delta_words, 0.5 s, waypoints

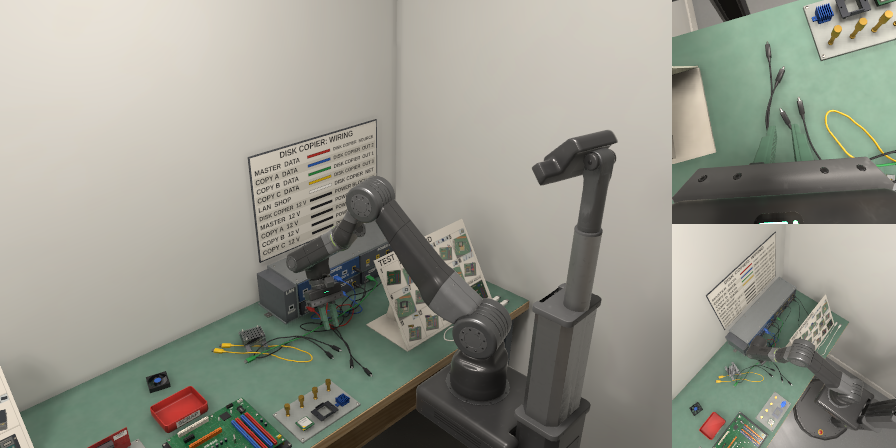R -58 1108 1534, 21 91 -36, -87 0 -49, 21. Base. Camera 1189, -2 44 90, 100 4 0

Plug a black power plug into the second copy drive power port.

R left 2 down 21 near 11 ccw 10 B500500500
